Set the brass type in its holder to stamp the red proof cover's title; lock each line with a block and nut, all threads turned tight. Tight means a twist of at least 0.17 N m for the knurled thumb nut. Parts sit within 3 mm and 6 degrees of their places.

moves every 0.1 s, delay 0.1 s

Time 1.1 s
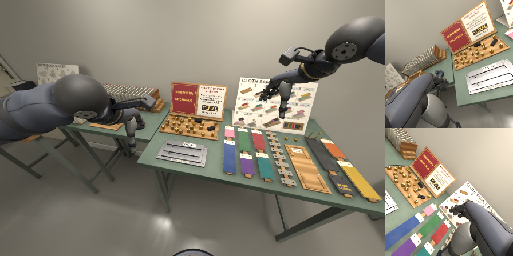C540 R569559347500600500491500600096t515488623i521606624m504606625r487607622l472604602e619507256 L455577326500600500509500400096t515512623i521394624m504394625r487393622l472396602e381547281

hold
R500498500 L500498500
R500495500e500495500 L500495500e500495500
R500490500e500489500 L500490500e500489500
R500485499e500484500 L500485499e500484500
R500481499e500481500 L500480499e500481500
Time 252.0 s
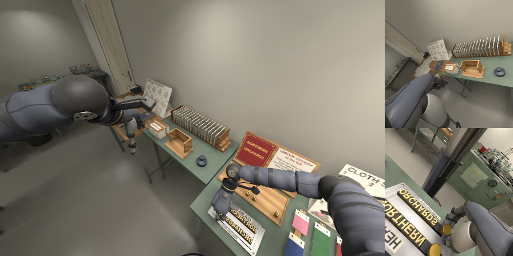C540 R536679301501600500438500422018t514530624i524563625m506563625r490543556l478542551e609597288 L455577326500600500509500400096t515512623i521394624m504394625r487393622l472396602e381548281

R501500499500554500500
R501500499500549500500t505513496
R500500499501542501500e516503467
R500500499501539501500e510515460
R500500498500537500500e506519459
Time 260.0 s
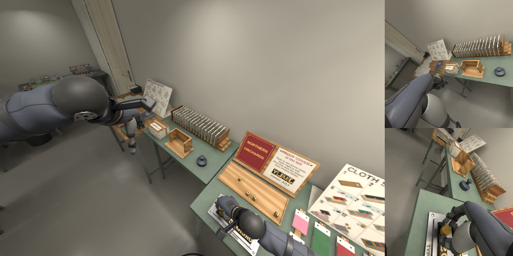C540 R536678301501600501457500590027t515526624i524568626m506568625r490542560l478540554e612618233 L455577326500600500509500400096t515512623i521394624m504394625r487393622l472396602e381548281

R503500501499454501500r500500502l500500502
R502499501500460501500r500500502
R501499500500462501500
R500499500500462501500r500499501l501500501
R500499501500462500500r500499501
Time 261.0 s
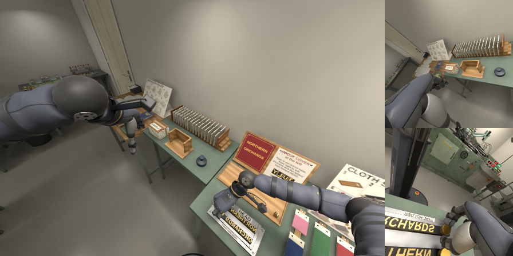C540 R536678301500600500416500446027t515526624i524568626m506568625r490540566l479539560e615601276 L455577326500600500509500400096t515512623i521394624m504394625r487393622l472396602e381547281

R499500500500442500500
R500500500500442499500e462502534
R500500501500443499500e463495534
R500500501500443499500
R499500500501442499500
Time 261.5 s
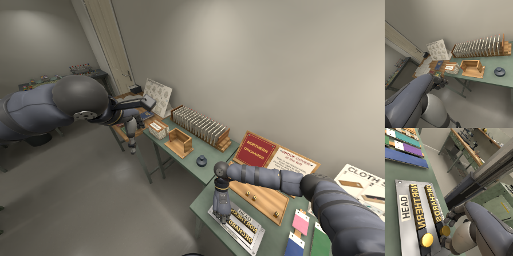C540 R536677301499600500510500400027t515526624i524568626m506568625r490540566l478539560e596602295 L455577326500600500509500400096t515512623i521394624m504394625r487393622l472396602e381547281

R499500500501446499500t500504501i500494500m500495500e472494518
R499502500501457499500e477487519
R500503500501472499500t500505500m500495500
R500502500500488500500t500504499i499498499m500499499
R500501500500503500500t500509497i499496498m500498498r500500498l501501498
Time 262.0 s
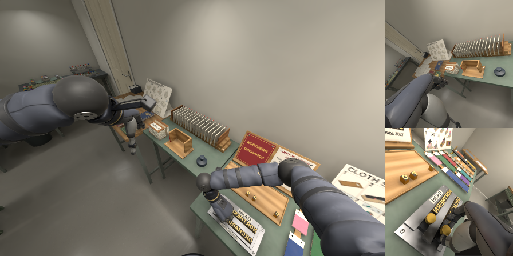C540 R536678302500600500582500443020t515528625i524563626m506563626r490540566l478539560e583598305 L455577326500600500509500400096t515512623i521394624m504394625r487393622l472396602e381548281

R501501500500517500500t500511497i499495498m500496498r500500497e505500498
R501501500500530500500t500512496i499494498m500495498r500500497l501500497
R500500499500544500500t502513496m500495498r500500497l501500497
R500500499500554500500t503511497i499495499r500500497
R501500499500557501500t502512497r500500497l500500498
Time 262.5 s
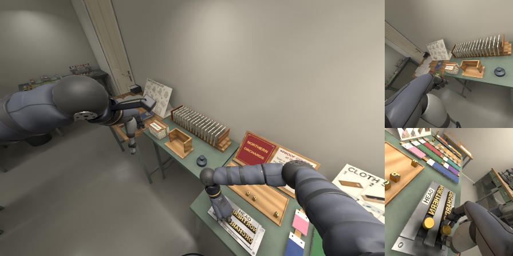C540 R536678301500600500552500415018t514530624i524562625m507563625r490540563l479539557e588599302 L455577326500600500509500400096t515512623i521394624m504394625r487393622l472396602e381547281

R501500499500557501500t502510498r500500497l500500498
R501500499500557500500t502512496l500500498
R500500500500557500500t502513496m499494498r500501497l500501498
R501500500500557501500l500501498
R501500499501557501500i499494498
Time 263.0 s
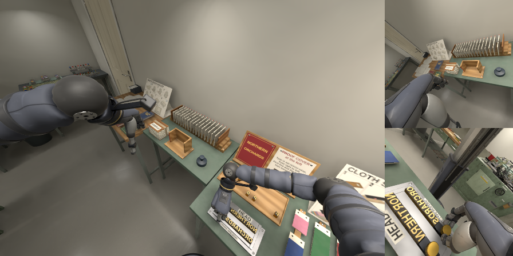C540 R536678301501600500448500414018t514530624i524562625m506563625r490540559l479540553e607600287 L455577326500600500509500400096t515512623i521394624m504394625r487393622l472396602e381547281

R501500499501556500500r499501499l500501499
R500500500501552500500
R500500500501545501500e518495470
R500500500501540501500t503512497r500501499l500501499e512506464
R500500500501539500500e507514462
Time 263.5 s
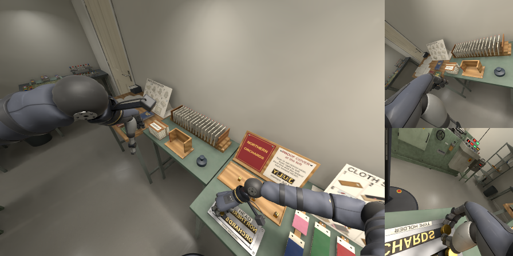C540 R536679301500600500400500497018t514531624i524562625m506564625r490542557l478541551e622597269 L455577326500600500509500400096t515512623i521394624m504394625r487393622l472396602e381548281

R500500499500538500500t502509498i499495499m500496499r500501499
R500500500500538500500
R499500500500541500500t502510497i499494498m500494498e487530453
R499500500500548500500t502512497i498493498
R500500500500551499500t501508498i499496499m500496499
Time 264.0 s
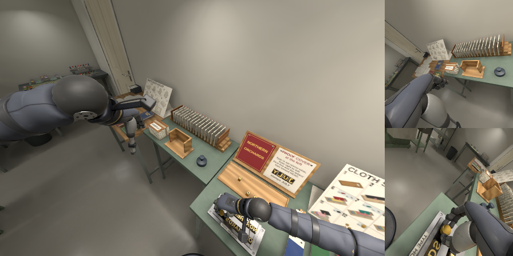C540 R536678301499600500424500565018t515530624i524562625m506563625r490543556l478542551e621607247 L455577326500600500509500400096t515512623i521394624m504394625r487393622l472396602e381547281

R501500500501544499500t500502500i500499500m500499500
R501500500501531499500t500499500i500501500m500501500
R501500500500515499500t500498500i500502500m500503500
Rt500496500i500503500m500504500
Rt500497500
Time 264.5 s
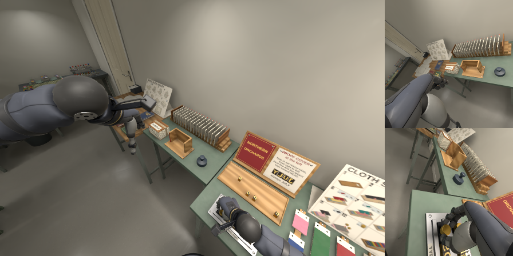C540 R537678301500600500481500598022t515529624i524565626m506565625r490543556l478542551e604624226 L455577326500600500509500400096t515512623i521394624m504394625r487393622l472396602e382548281

Rt500499500m500501500
Ri500502500r500499502l500499502
Rt500499500i499502500r500499504l500499503
R497500500t500499500i499501500r500497505l501498506
Rm500501500r500499506l501499503
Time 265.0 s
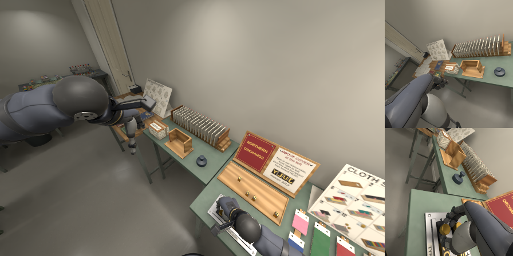C540 R536679301500600500481500598027t515526624i524568626m506568625r490542558l478541552e604624226 L455577326500600500509500400096t515512623i521394624m504394625r487393622l472396602e381548281

R499500500r500500504
Rr500501503l500500502
Rr500500502
Rr500500502
R500498500500491500500l500500501
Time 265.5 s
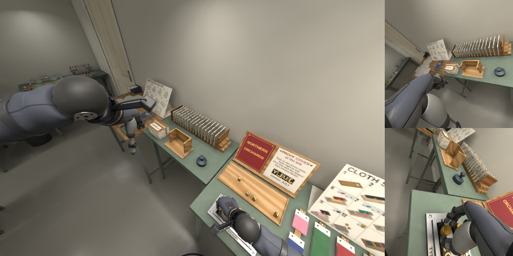C540 R536679301500600500481500598028t515526624i524568626m506569625r490541565l478540557e603624226 L455577326500600500509500400096t515512623i521394624m504394625r487393622l472396602e381548281

R500496500500478500500r500500501l500500501
R500497500500463500500
R500499500500450500500
R502500500499449500500l501499501
R502500501499456501500
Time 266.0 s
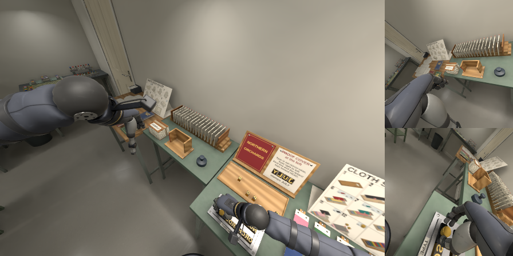C540 R535678301501600500427500568028t515526624i524568626m506569626r490541566l478540559e618612242 L455577326500600500509500400096t515512623i521394624m504394625r487393622l472396602e381548281

R501499501500460501500
R501499501500461501500
R501499500500461500500
R500500500500461500500
R500500500499455500500
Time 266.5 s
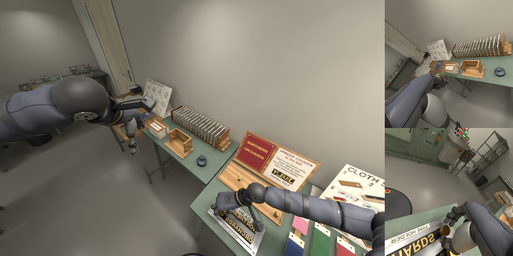C540 R536677301501600501400501500028t515526624i524568626m506569626r490541566l479539559e623598265 L455577326500600500509500400096t515512623i521394624m504394625r487393622l472396602e381548281

R499500500499447500500
R498499501499443500500
R499499501499443500500
R499500500500442500500
R499500500500442499500
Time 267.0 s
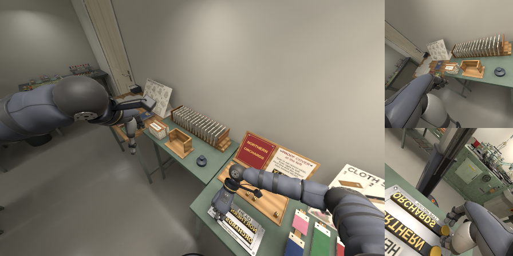C540 R536677301499600500447500415028t515525624i524568626m506569626r490541566l479539559e609602282 L455577326500600500509500400096t515512623i521394624m504394625r487393622l472396602e381548281

R500500500500442499500
R500500500500442499500
R500500500501443499500
R499500501501443499500t500502500i500496500m500497500e471494521
R499501500501451499500t500505500i500494500m500495500e475486523
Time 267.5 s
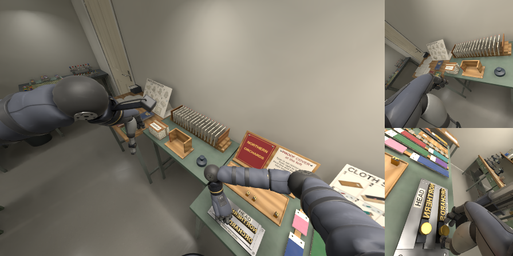C540 R536677301499600500551500414028t515526624i524568626m506568625r490541566l479539559e591604297 L455577326500600500509500400096t515512623i521394624m504394625r487393622l472396602e381548281

R499503500501464499500m500495500e478479524
R500503501500480499500t500504500i500498500m500496500
R501501501500496500500t500503499i500496499m500499499
R501501500500511500500t500507498i499493498m500497498r500500497l500500498e504499499
R500501500500523500500t500509497i499492497m500496498l501500497
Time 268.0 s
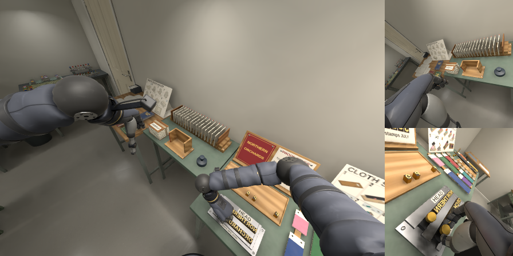C540 R536678301500600500582500442020t515529624i524564626m506563625r490541566l479539559e582597306 L455577326500600500509500400096t515512623i521394624m504394625r487393622l472396602e381548281

R500500500500537500500i499495498m500497499r500500497
R500500500500550501500t502508498r500500497l501501497
R500500500500556501500t503508498i499495499r500500497
R500500499500557500500i499494499r500500497l500500498
R501500499500557500500t503510497i499493498m500496498r500500497l500500498
